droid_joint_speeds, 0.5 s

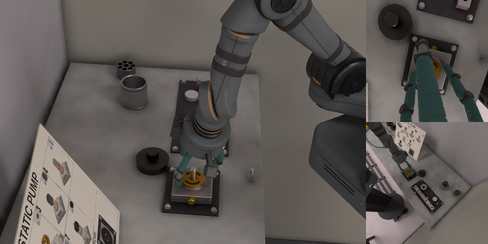R joints -42 -43 35 132 129 -30 -55, 312 371 913, 37 -5 -93, 36 -91 19, 77. Torso joints 812. Camera -591 926 1880, 68 -40 -62, -49 -87 3

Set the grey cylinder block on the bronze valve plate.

[-0.03, 0.09, -0.12, 0.03, 0.10, -0.02, -0.15, 0.38, 0.000]
